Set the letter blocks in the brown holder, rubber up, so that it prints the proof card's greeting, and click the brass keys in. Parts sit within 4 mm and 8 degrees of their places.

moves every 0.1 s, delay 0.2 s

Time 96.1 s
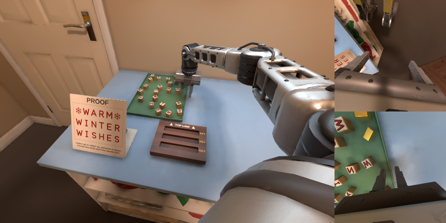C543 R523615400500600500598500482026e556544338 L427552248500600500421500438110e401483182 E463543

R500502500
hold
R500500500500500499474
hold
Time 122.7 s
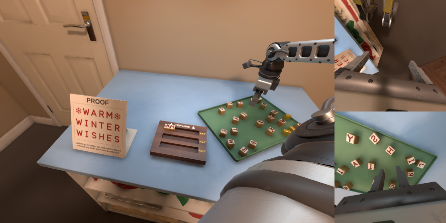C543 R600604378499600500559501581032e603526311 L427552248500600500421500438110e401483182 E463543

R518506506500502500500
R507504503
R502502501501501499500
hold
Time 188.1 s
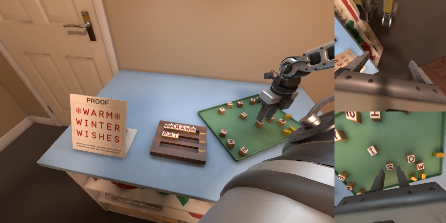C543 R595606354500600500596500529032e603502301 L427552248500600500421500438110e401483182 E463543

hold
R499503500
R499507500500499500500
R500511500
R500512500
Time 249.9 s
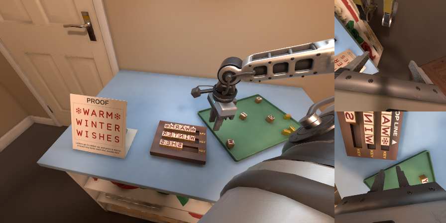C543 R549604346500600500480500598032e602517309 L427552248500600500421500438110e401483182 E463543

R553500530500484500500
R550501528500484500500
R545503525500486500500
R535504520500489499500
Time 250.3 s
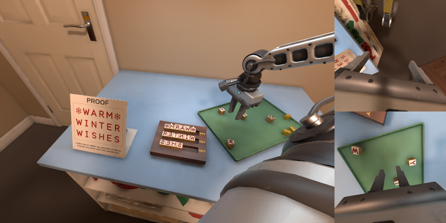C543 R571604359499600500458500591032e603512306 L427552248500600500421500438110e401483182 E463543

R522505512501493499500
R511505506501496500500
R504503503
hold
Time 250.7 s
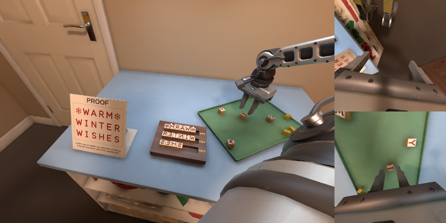C543 R582606365499600500448500586032e603514307 L427552248500600500421500438110e401483182 E463543

hold
hold
R500504499500501499500
R500508499
R499512499499501500500
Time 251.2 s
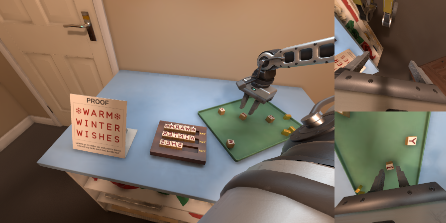C543 R582606366500600500448500586032e603514307 L427552248500600500421500438110e401483182 E463543

R500513499
R500512500
R500510500
R500507500
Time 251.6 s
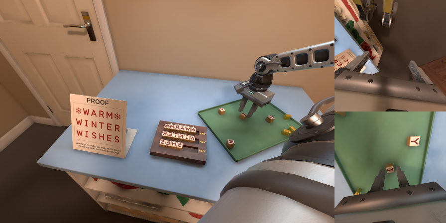C543 R582611365500600499449501586032e603517309 L427552248500600500421500438110e401483182 E463543

R500503500
R500501500
hold
R500500500500500500480
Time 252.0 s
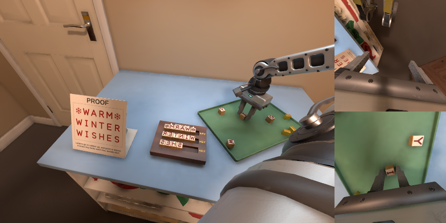C543 R582614365500600500449500586032e603519309 L427552248500600500421500438110e401483182 E463543

hold
hold
hold
hold
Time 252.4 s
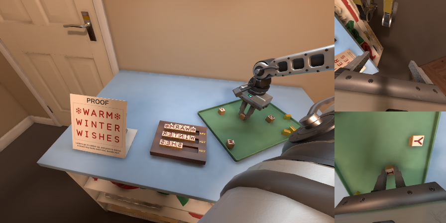C543 R582614365500600499449500586021e603519309 L427552248500600500421500438110e401483182 E463543

hold
R500496500
R500492500
R500484500
R499478500
R496477498500501500500
R492479494500503500500
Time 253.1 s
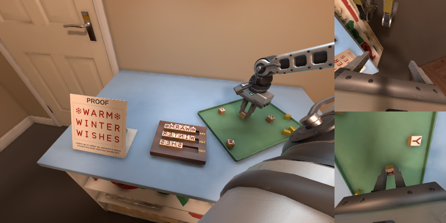C543 R582609365500600500449500586021e603515307 L427552248500600500421500438110e401483182 E463543

R480486488500506500500
R468493480500510500500e501493495
R458498473500513500500
R451499470500515501500
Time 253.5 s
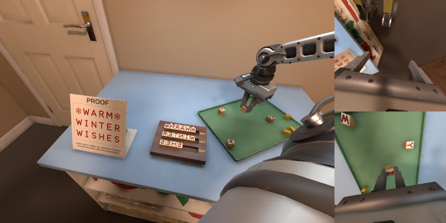C543 R576601361500600500455500589021e603510305 L427552248500600500421500438110e401483182 E463543

R449500468499516500500
R449501467499517500500
R448501467500517501500
R448500468500517501500
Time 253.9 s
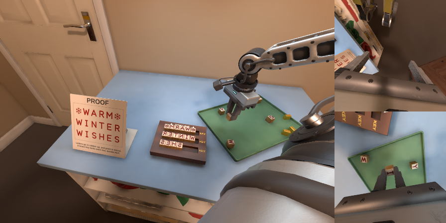C543 R555601348501600500476500597021e602512307 L427552248500600500421500438110e401483182 E463543

R448500468500517500500
R450501468500516500500
R454502471500515500500
R460503476500513500500e472566516
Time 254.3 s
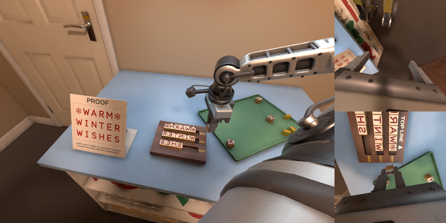C543 R533601333500600500501500600021e599533315 L427552248500600500421500438110e401483182 E463543

R472505483500509500500e476542511
R484505489500505500500
R493504495
R498503499
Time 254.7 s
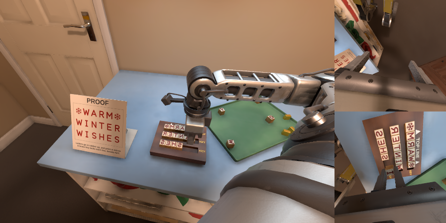C543 R518603324500600500517500599021e589553320 L427552248500600500421500438110e401483182 E463543

hold
hold
R500500500
hold
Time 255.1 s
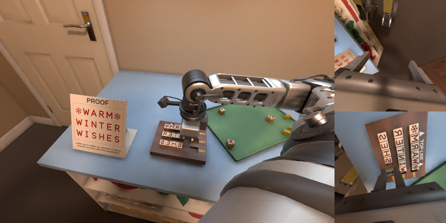C543 R517603323500600500518500598021e589554320 L427552248500600500421500438110e401483182 E463543

hold
R500503500500501500500
R500507500
R500509500
R500509500
R500508499
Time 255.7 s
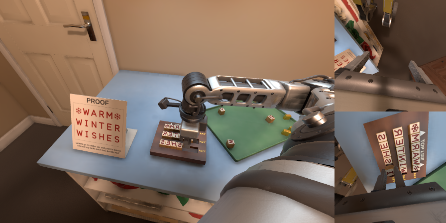C543 R517606323500600500519500598021e589555320 L427552248500600500421500438110e401483182 E463543

R500507499
R499506500
R499505501
R499505500
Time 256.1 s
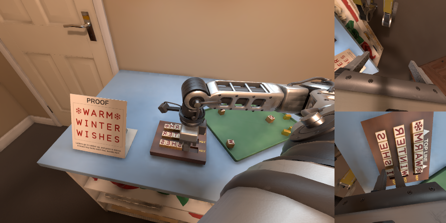C543 R517609323500600500519500598021e589556319 L427552248500600500421500438110e401483182 E463543

R499505500
R499505500
R499504500
R499502500
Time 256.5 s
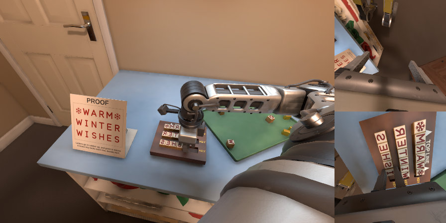C543 R517611323500600500519500598021e588557319 L427552248500600500421500438110e401483182 E463543

hold
hold
R499501500500500501514
R499501500500500501507
hold
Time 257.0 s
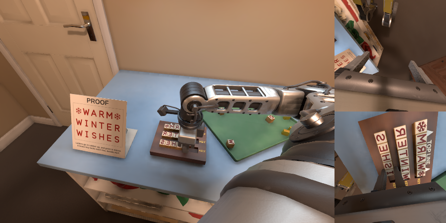C543 R516612323500600500519500598026e588557319 L427552248500600500421500438110e401483182 E463543

hold
R501498500
R501494500
R500489500
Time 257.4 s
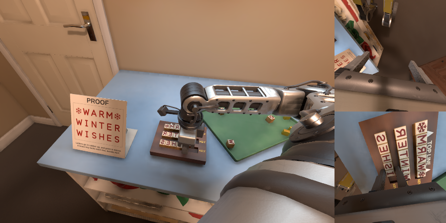C543 R516612323499600500519500598028e589557319 L427552248500600500421500438110e401483182 E463543

R500484500
R503483501500502499504
R507487501500507499500
R515493502499515500500
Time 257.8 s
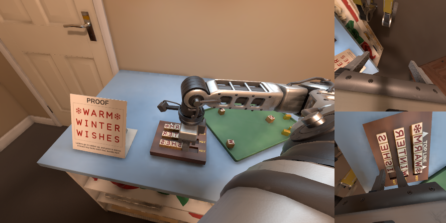C543 R517606324500600500520500598032e589555320 L427552248500600500421500438110e401483182 E463543

R524498503499524500500
R531500504500531500500
R535500505500535500500
R536499505500537500500
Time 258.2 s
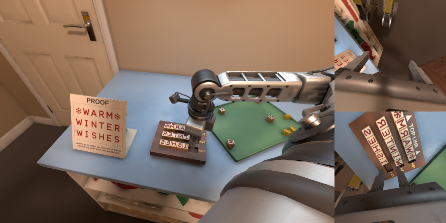C543 R526604325500600500551500586032e597540316 L427552248500600500421500438110e401483182 E463543

R537499505500537500500
R537500505500537500500
R537500505500537500500
R535501505500535500500
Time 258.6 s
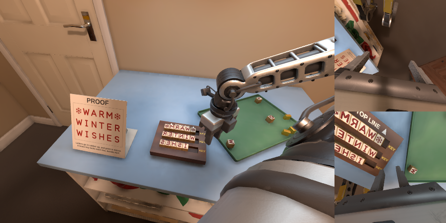C543 R542604327500600500589500546032e601511309 L427552248500600500421500438110e401483182 E463543

R531502504500531500500
R525504503500524500500
R516505502500515500500
R508504501500508500500
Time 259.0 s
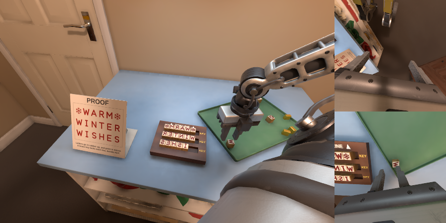C543 R556605329500600500600500501032e601500302 L427552248500600500421500438110e401483182 E463543

R503503501
hold
hold
hold
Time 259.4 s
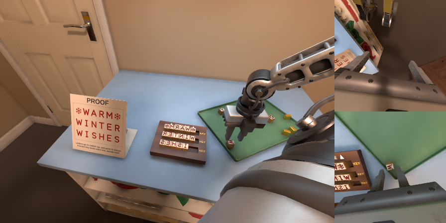C543 R558606329499600500600501494032e601500302 L427552248500600500421500438110e401483182 E463543

R499504499
R499508499
R500511500
R500512500
R500512500
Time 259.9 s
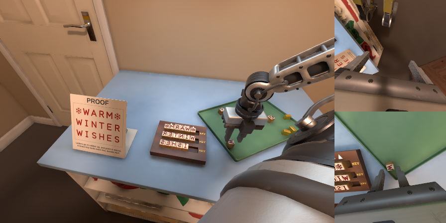C543 R558608329500600500600500494032e601502304 L427552248500600500421500438110e401483182 E463543

R500510500
R500507500
hold
R500501500
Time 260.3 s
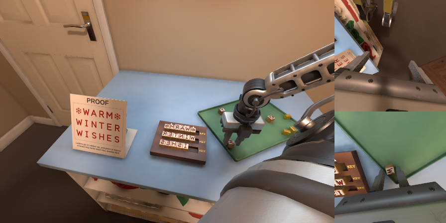C543 R558613329499600500600501494032e601505306 L427552248500600500421500438110e401483182 E463543

R500501500500500499480
hold
hold
hold
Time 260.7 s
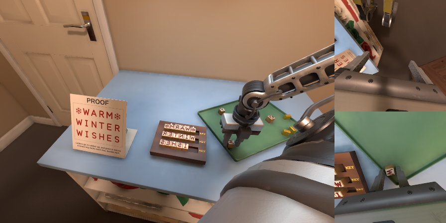C543 R558614329500600500600500494021e601506306 L427552248500600500421500438110e401483182 E463543

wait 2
R500496500
R500491500
R500484500
R500479500500499500500
